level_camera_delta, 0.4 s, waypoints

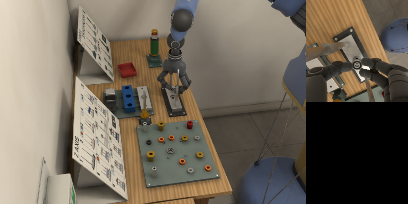R 98 919 1185, 1 100 0, 92 -1 -39, 18, tips 0 -23 159, 15 19 160, -15 17 160. Base. Camera 976, 0 64 77, 100 0 0

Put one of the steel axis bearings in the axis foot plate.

R500506500500500500485t500505498i500495498m500497499 B500500500
